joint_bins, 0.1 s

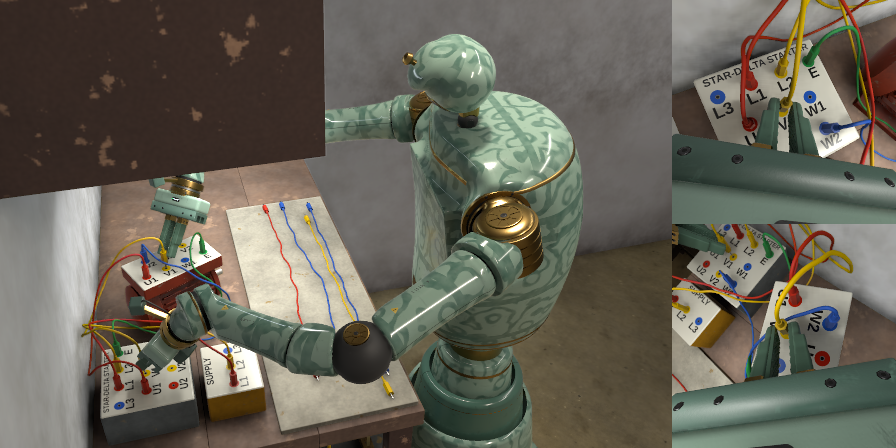R joints 84 26 -69 69 106 -69 -1, 674 -75 189, 35 56 -75, 84 -54 -1, 12. L joints 83 33 -81 72 82 -54 29, 705 167 119, 57 -31 -76, -47 -88 0, 12. Torso joints 299. Base. Camera 474 1096 1020, -11 -82 -56, -99 13 0

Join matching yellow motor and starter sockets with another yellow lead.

127 128 128 127 127 129 127 0 127 128 128 127 127 129 127 0 128 128 128 128
